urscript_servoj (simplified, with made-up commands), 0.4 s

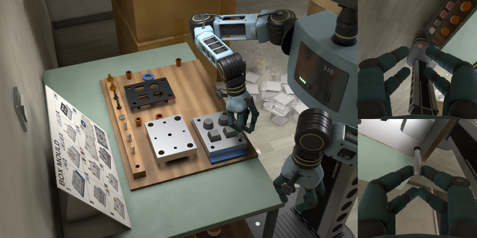R joints 73 52 -74 135 -87 81 62, 310 -72 121, -10 32 -94, -95 -32 0, 7, tips 19 -11 131, 19 12 131, -19 7 128, -19 -5 128. L joints 110 65 -88 110 -75 106 -20, 422 279 247, -1 0 -100, 39 -92 0, 22, tips 19 19 131, 19 -19 131, -19 -19 131, -19 18 131. Torso joints 724. Base. Camera 905 668 1037, -32 -66 -68, -88 47 -4
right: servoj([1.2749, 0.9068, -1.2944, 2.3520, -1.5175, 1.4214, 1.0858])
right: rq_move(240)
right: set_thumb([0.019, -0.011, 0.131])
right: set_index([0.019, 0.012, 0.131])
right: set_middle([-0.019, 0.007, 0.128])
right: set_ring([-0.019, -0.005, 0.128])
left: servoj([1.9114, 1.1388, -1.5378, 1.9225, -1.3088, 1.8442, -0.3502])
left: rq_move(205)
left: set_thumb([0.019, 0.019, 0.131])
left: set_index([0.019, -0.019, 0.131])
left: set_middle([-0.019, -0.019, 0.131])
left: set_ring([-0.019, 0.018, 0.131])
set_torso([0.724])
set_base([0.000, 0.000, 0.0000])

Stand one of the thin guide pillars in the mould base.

right: servoj([1.2714, 0.9053, -1.2938, 2.3481, -1.5091, 1.4202, 1.0752])
right: rq_move(255)
right: set_thumb([0.018, -0.003, 0.127])
right: set_index([0.019, -0.002, 0.125])
right: set_middle([-0.019, 0.001, 0.126])
right: set_ring([-0.019, 0.000, 0.126])
left: servoj([1.9116, 1.1394, -1.5376, 1.9237, -1.3087, 1.8441, -0.3498])
left: rq_move(204)
left: set_thumb([0.019, 0.019, 0.132])
left: set_ring([-0.019, 0.019, 0.131])
set_base([0.000, 0.000, 0.0003])
